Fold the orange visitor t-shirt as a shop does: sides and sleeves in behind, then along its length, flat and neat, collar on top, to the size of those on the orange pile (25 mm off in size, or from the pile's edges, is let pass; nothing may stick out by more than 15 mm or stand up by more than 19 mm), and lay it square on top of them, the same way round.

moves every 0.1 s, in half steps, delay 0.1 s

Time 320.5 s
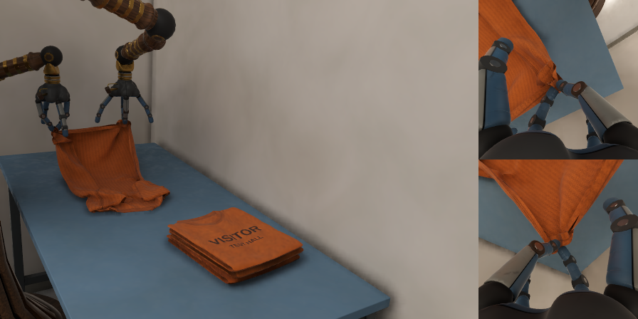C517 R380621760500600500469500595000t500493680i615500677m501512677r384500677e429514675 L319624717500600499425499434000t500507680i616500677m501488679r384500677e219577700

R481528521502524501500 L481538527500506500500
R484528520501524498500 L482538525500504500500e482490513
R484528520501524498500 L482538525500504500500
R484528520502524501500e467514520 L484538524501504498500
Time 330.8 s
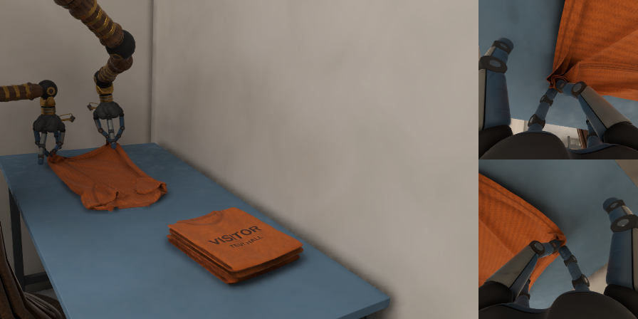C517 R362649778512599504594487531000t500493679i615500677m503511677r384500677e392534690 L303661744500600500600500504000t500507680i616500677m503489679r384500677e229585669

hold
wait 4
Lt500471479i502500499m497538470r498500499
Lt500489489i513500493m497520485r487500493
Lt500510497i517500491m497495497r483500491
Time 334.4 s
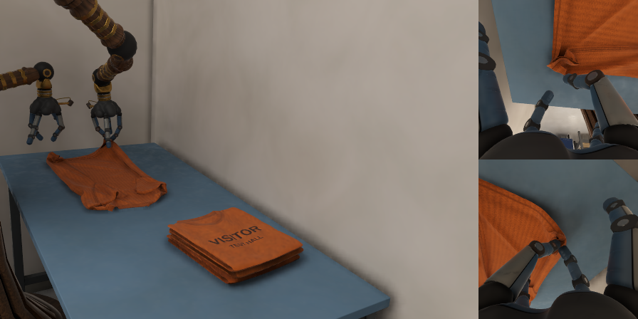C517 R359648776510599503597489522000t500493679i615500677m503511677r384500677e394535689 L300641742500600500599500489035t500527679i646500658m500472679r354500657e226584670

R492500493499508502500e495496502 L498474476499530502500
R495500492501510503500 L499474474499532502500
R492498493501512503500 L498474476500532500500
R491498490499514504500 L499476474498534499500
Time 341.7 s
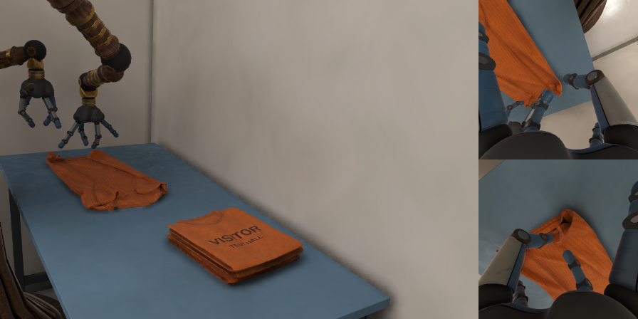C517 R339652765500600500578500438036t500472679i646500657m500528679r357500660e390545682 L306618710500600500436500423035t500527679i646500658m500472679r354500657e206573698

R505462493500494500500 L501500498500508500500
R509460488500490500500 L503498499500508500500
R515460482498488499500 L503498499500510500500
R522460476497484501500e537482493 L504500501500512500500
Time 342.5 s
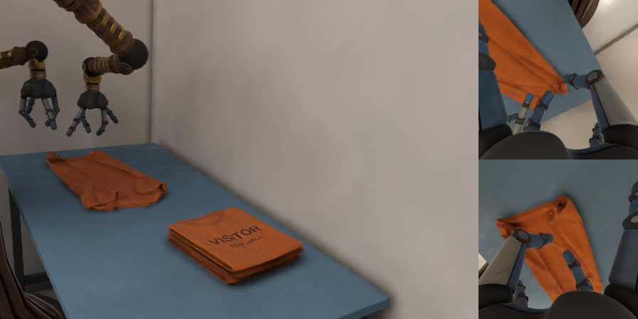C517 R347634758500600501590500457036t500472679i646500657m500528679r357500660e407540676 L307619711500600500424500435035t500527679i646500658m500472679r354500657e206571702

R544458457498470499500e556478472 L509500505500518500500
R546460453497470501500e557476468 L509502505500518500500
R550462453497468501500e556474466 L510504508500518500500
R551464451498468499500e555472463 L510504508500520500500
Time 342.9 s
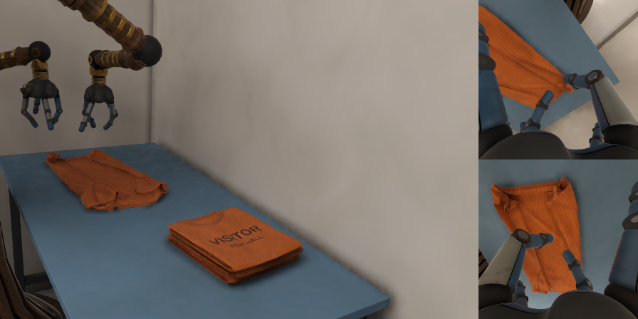C517 R358624747500600501598500483036t500472679i646500657m500528679r357500660e423535666 L310619714500600500414500448035t500527679i646500658m500472679r354500657e208571706

R552466449498468499500e553472462 L510502508500520500500
R552470449497468501500e551470462 L510500508501518498500
R551474451497468501500e549470461 L512502509501518498500e515506501
R550480453498468499500e544470463 L512502507500518500500e521516484
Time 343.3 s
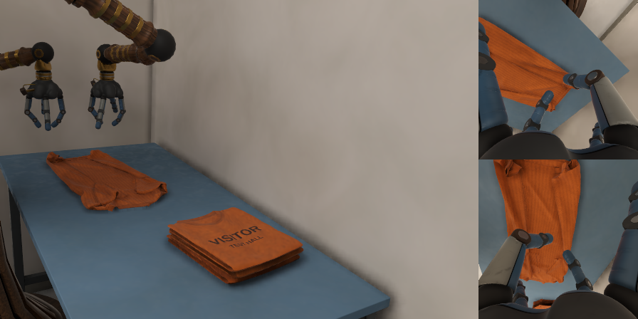C517 R368618737500600501600500505036t500472679i646500657m500528679r357500660e433530659 L311620716500600500408500460035t500527679i646500658m500472679r354500657e209570709

R549484455498468499500e539470464 L513502505502518501500e521514489
R549486456498470499500e538472463 L512502507502518501500e521512489
R546490458498470499500e534472462 L512502507500518500500e524516481
R547490456498470499500e534470462 L514502508500518500500e522514487
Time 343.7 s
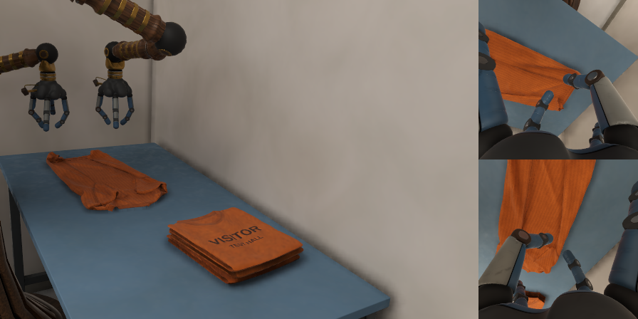C517 R379615728500600501596500529036t500472679i646500657m500528679r357500660e443523649 L315621718500600499403500474035t500527679i646500658m500472679r354500657e213572706

R549490456498470499500e533468459 L518502509503518499500e526514488
R551492457498470499500e531468458 L517502511503518499500e531518480
R549492456497468501500e529466458 L519502512500518500500e537520471
R551492455499468502500e528464455 L519502512500518500500e539520470
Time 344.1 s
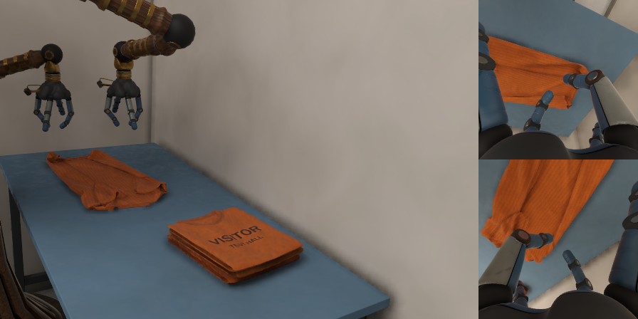C517 R392613717500600501584500554036t500472679i646500657m500528679r357500660e452514636 L319622721500600499400500490035t500527679i646500658m500472679r354500657e220577701

R554492454500468500500 L521500512502518501500e541520471
R552492453498468499500 L524502511502520501500e544520470
R554492454498468499500 L525502514501520498500e547520467
R556494455500466500500 L524502516503520499500e550520463
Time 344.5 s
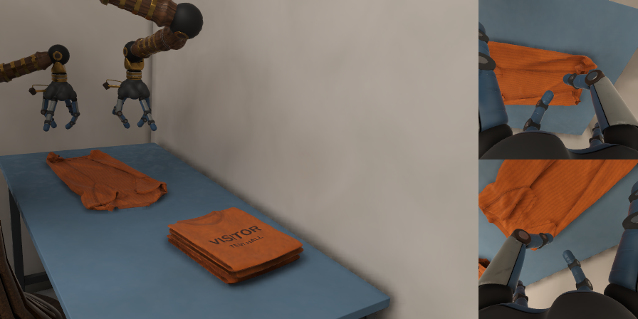C517 R403612708500600501570500572036t500472679i646500657m500528679r357500660e457508628 L324622723500600499400500504035t500527679i646500658m500472679r354500657e227580696

R556496455500466500500 L524500516502518501500e555518463
R556494453498466499500 L524502516502518501500e561516459
R559496452498466499500 L526502516503520499500e563516451
R558496454500466500500 L528502517503520499500e572514446
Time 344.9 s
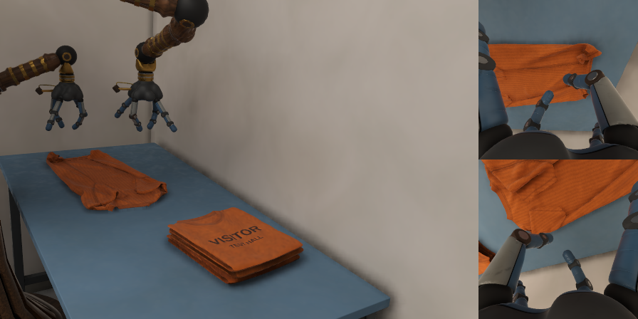C517 R416611698500600500548500588036t500472679i646500657m500528679r357500660e462498616 L330623728500600499402500519035t500527679i646500658m500472679r354500657e239584687

R553496456500466500500 L526502516502518501500e575510443
R531498473500480500500 L514500508502512501500e551504462
R508498490 Le518500486
R494498500499500497500 L495500502
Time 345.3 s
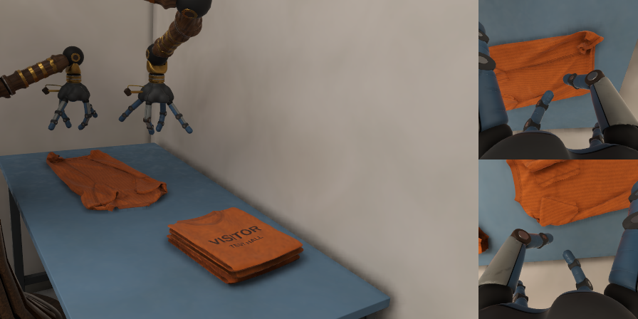C517 R426611690499600501530499596036t500472679i646500657m500528679r357500660e464491606 L335623730500600499405500530035t500527679i646500658m500472679r354500657e252586677

hold
R496498500
hold
hold
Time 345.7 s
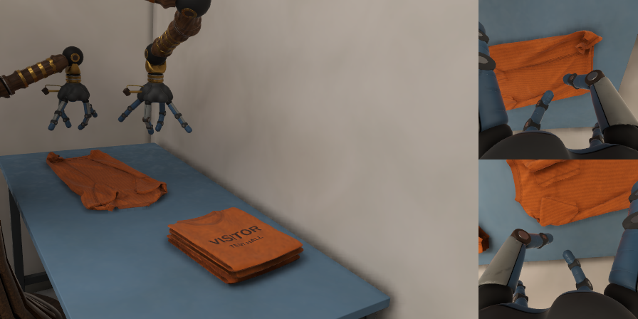C517 R426611691500600500530500595036t500472679i646500657m500528679r357500660e464491607 L335623731500600500405500530035t500527679i646500658m500472679r354500657e252586677

L497498497
L494498498
hold
L494500498
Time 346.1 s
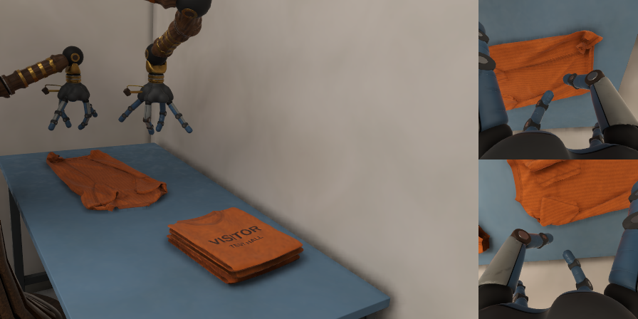C517 R426611690500600500530499595036t500472679i646500657m500528679r357500660e464491607 L335623730500600500405500530035t500527679i646500658m500472679r354500657e251586678

hold
hold
R489502485500492500500 L486504503500490500500e496500499
R479506471500482500500 L475506510500480500500e484500503
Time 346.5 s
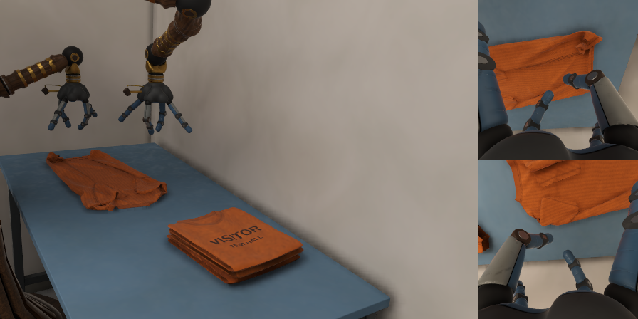C517 R426611690500600500529500596036t500472679i646500657m500528679r357500660e464491607 L335623730500600500404500529035t500527679i646500658m500472679r354500657e251586678

R475506469500480500500 L469508514501476498500e479500505
R475508469500480500500 L470508512501476498500e478500507
R475510469500480500500 L472510513500476500500e479498509
R477510470498480499500 L474512512498478499500
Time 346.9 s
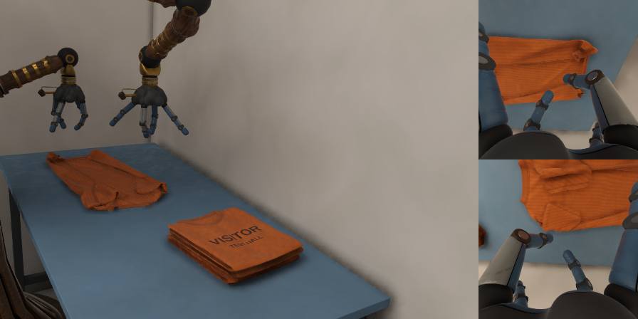C517 R421613683500600501513499599036t500472679i646500657m500528679r357500660e464490604 L329625733500600500401500511035t500527679i646500658m500472679r354500657e244586680

R478510473498480499500 L474512512498476499500
R476510474499480502500 L476512512500476500500
R475510476500480500500 L476514512500476500500
R477512476500480500500 L477514510500474500500e479496509
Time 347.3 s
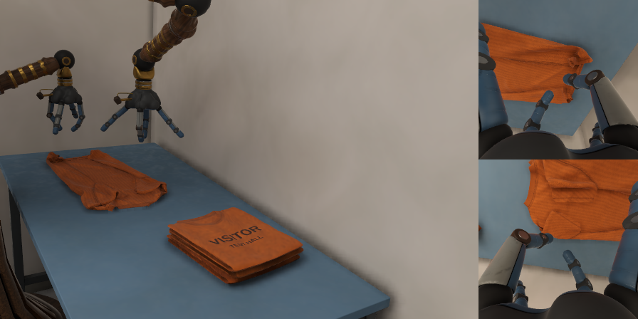C517 R416616677500600500498500600036t500472679i646500657m500528679r357500660e464490603 L324628736500600500400500492035t500527679i646500658m500472679r354500657e239585682

R474512479500480500500 L477514510501474498500
R473512481500480500500 L479516511501474498500
R476514480500480500500 L480518514500474500500
R477516481500480500500 L482518513500474500500
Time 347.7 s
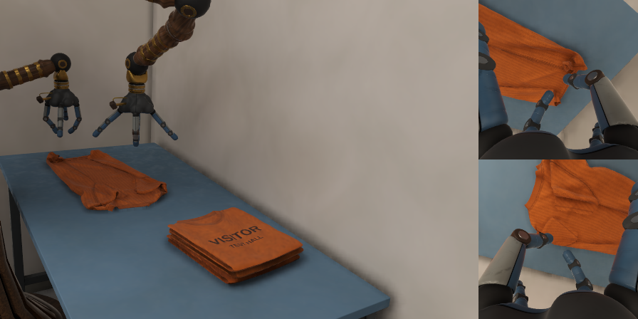C517 R411619673500600500481500598036t500472679i646500657m500528679r357500660e464491604 L319632739500600500404500471035t500527679i646500658m500472679r354500657e234584683

R475518482500480500500 L481518510500474500500
R475516482500480500500 L481522510500474500500
R475518482498480499500 L481524512500472500500
R476518484498480499500 L481524512501472498500
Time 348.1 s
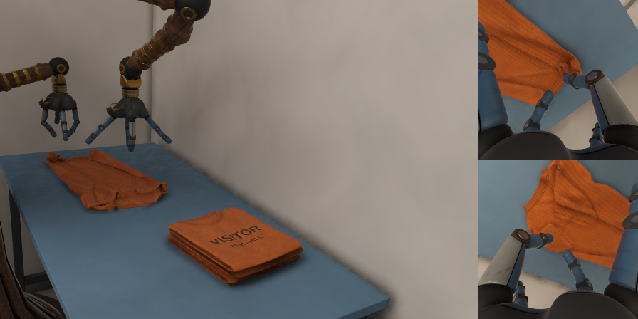C517 R406623669500600500466500594036t500472679i646500657m500528679r357500660e464493605 L316637742500600500412500452035t500527679i646500658m500472679r354500657e233584681

R478520485500482500500e496524500 L483524511501472498500
R478520485500482500500e492538486 L483526511500470500500
R479522483500480500500e494530493 L486526510500470500500
R480520486500480500500e496516509 L488526510500474500500
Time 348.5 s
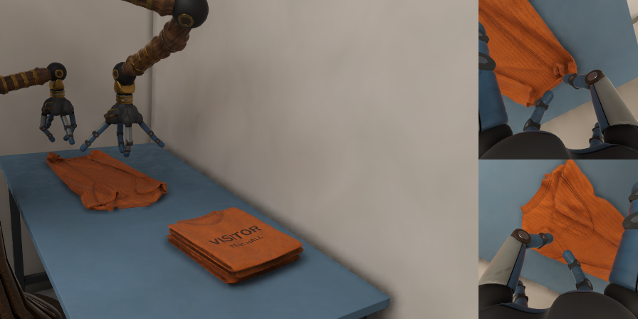C517 R401628665500600500452500588036t500472679i646500657m500528679r357500660e463498605 L313643744500600500426500433035t500527679i646500658m500472679r354500657e231584680

R486512492 L492516505500484500500
R493502497500498500500 L495504502
hold
hold
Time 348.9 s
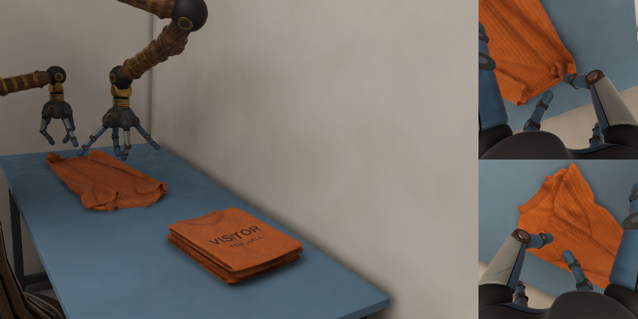C517 R399631664500600500446500584036t500472679i646500657m500528679r357500660e462501606 L312646746500600500433500426035t500527679i646500658m500472679r354500657e232585679

hold
hold
R497500501
R495500502 L497500501
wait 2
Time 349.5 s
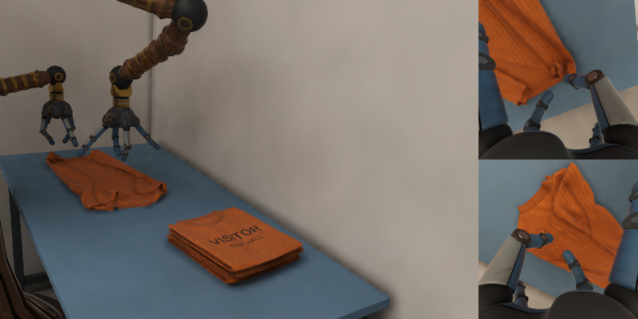C517 R399631664500600500446500584036t500472679i646500657m500528679r357500660e462501606 L312646746500600500433500426035t500527679i646500658m500472679r354500657e232585679

hold
Re498510489
Re492534460
Re483552442
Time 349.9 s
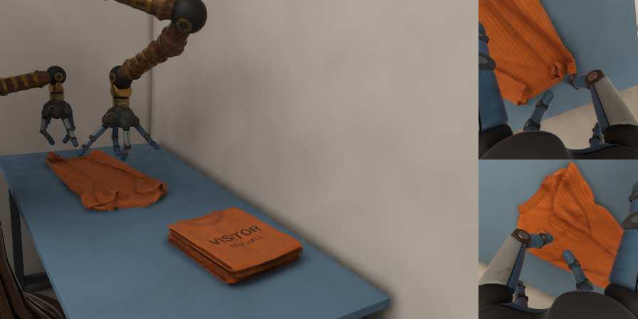C517 R399631664500600500446500584036t500472679i646500657m500528679r357500660e462502605 L312646746500600500433500426035t500527679i646500658m500472679r354500657e232584679

Re479558438
Re475558441
Re470560444
Re465562446
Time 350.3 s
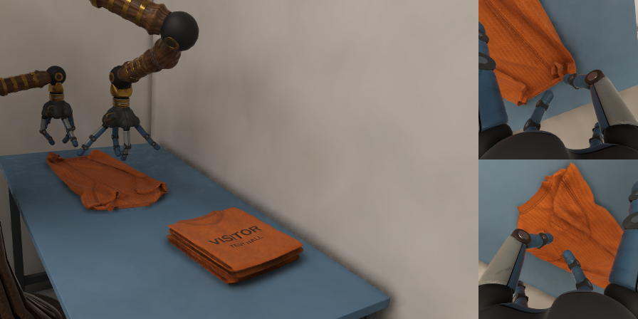C517 R399631664499600500446500584036t500472679i646500657m500528679r357500660e457514591 L312646746500600500433500426035t500527679i646500658m500472679r354500657e232584679

Re462562449
Re458560452
Re455560455
Re452560458
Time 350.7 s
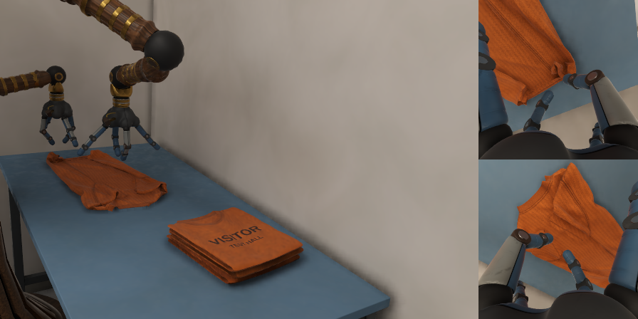C517 R399631664499600500446500584036t500472679i646500657m500528679r357500660e449527579 L312646746500600500433500426035t500527679i646500658m500472679r354500657e232584679

Re448560461
Re445560464
Re441558469
Rr496500496e440556473
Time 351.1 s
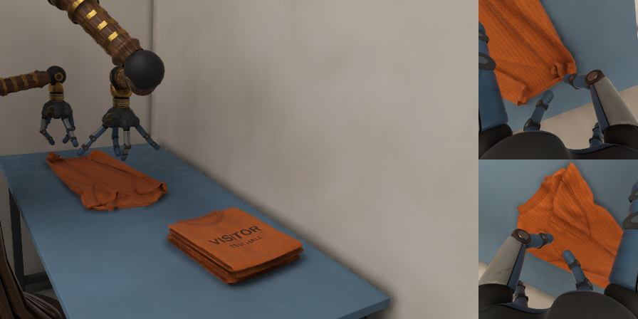C517 R399631664499600500446499584036t500472679i646500657m500528679r357500660e437540569 L312646746500600500433500426035t500527679i646500658m500472679r354500657e232585679

Re438554477
Re437554480
Re435550486
Re433548490
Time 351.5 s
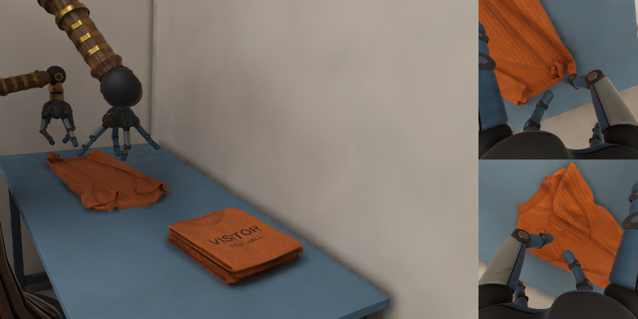C517 R399631664499600500446499584036t500472679i646500657m500528679r357500660e423552563 L312646746500600500433500426035t500527679i646500658m500472679r354500657e232585679

Re434546492
Re458530499
hold
hold
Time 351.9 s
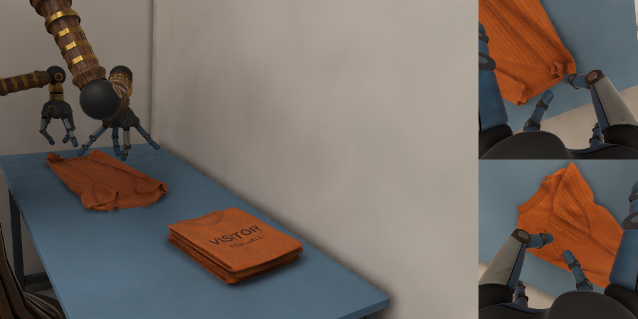C517 R399630664499600500446500584036t500472679i646500657m500528679r357500660e410561561 L311646746500600500433500426035t500527679i646500658m500472679r354500657e232585679

hold
B497502495
B491506481
L494498498 B482511463
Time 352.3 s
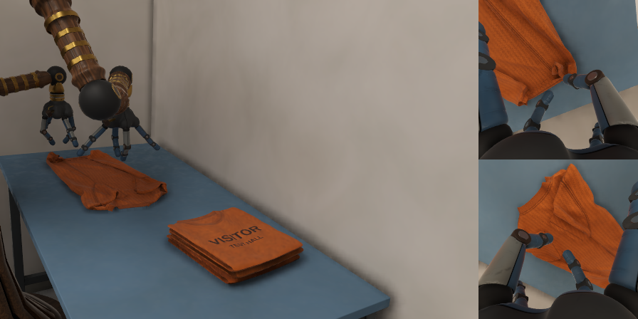C517 R399631663499600500447500585036t500472679i646500657m500528679r357500660e410561560 L313646745500600500432500427035t500527679i646500658m500472679r354500657e232584679

B475516449
B472519441
B472520440
B474517446
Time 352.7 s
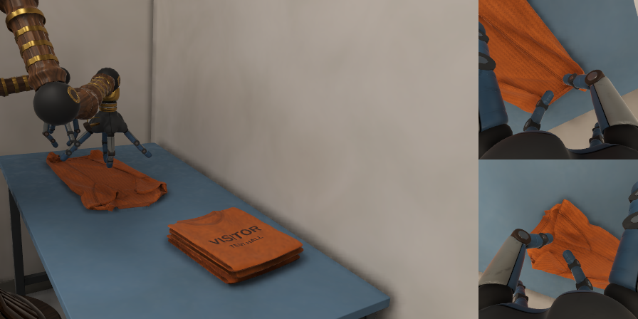C517 R392630639500600500462500592036t500472679i646500657m500528679r357500660e389561538 L320645734500600500421500439035t500527679i646500658m500472679r354500657e230584682

B480513458
B488508475
hold
hold
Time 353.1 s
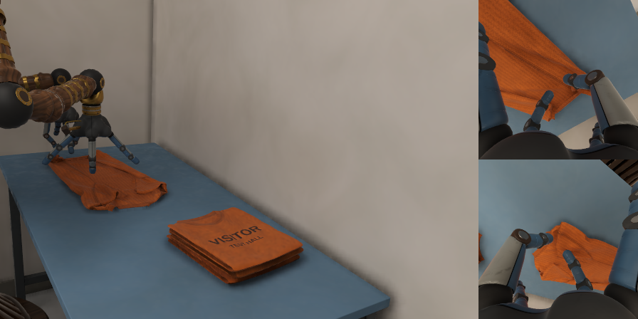C517 R385630624500600500472500596036t500472679i646500657m500528679r357500660e368561522 L324646727500600500415500448035t500527679i646500658m500472679r354500657e230585685

hold
hold
hold
hold
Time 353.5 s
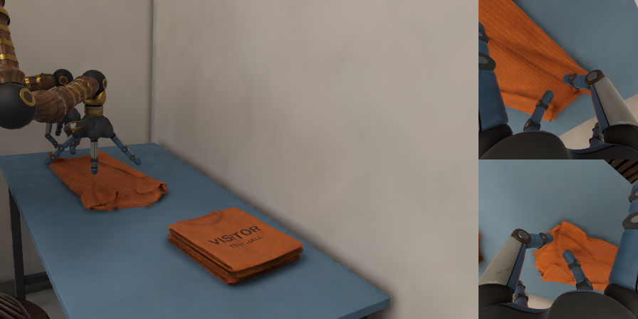C517 R387631625499600500472500596036t500472679i646500657m500528679r357500660e368561522 L325646728500600500415500448035t500527679i646500658m500472679r354500657e230585685

hold
hold
hold
hold
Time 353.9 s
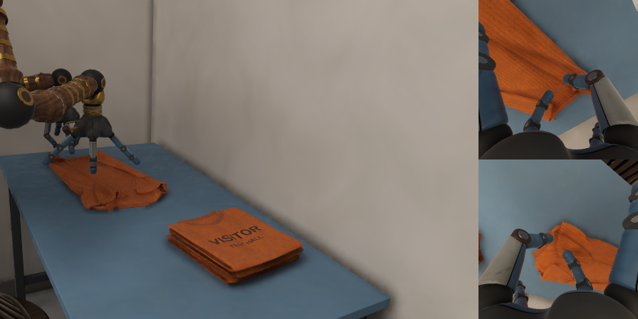C517 R386631625500600500472500596036t500472679i646500657m500528679r357500660e368561522 L324646728500600500415500448035t500527679i646500658m500472679r354500657e229584685

R494508511500496500500t500495500m500505500e525492507 L505486493500514500500
R488518521500490500500t500490500m500510500e549484517 L511472489500528500500
R486522525500488500500t500485500m500515500e556480521 L514468486500532500500
R489522524500490500500t500484500m500517500e552482522 L514468486500530500500
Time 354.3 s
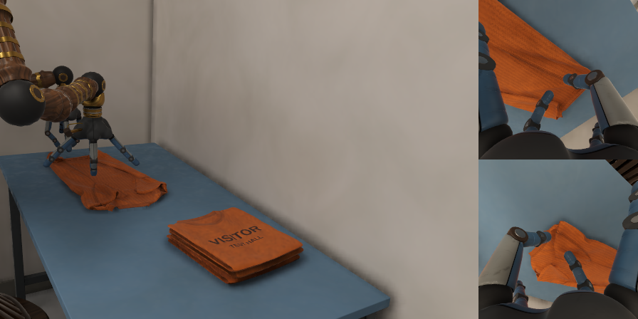C517 R385634628500600500467500594050t500465679i646500657m500534679r357500660e374559524 L326642726500600500408500460035t500527679i646500658m500472679r354500657e231585685

R490522522501492498500t500486500m500516500e533492521 L513470488500530500500
R488522519503490499500t500491500 L514472486500532500500
R488522519502490501500m500505500 L511474487500530500500
R489520517500492500500 L514476486500530500500
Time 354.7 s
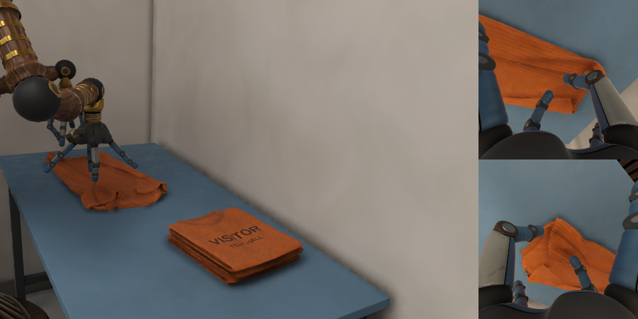C517 R383639633500600500460500592083t500448679i646500657m500551679r357500660e381557529 L330635723500600500401500484035t500527679i646500658m500472679r354500657e234585685

R491522518500492500500 L513480488500530500500
R491522518502492501500 L514484486500530500500
R492522514501494498500 L512488485500530500500
R491522512501494498500 L512490485500530500500
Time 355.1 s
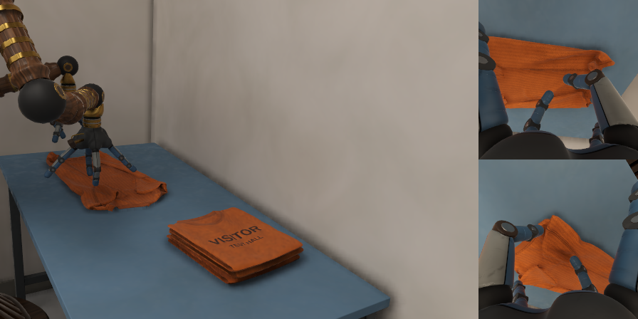C517 R381644637500600500455500589085t500448679i646500657m500552679r357500660e383559533 L334631720500600500400500507035t500527679i646500658m500472679r354500657e239585683

R492524510500494500500 L511492487501528498500
R492524510500494500500 L511494487501528498500e511502500
R492524510501494498500 L511494487501530498500e511502498
R494524511503494499500 L512494485501530498500e513500494
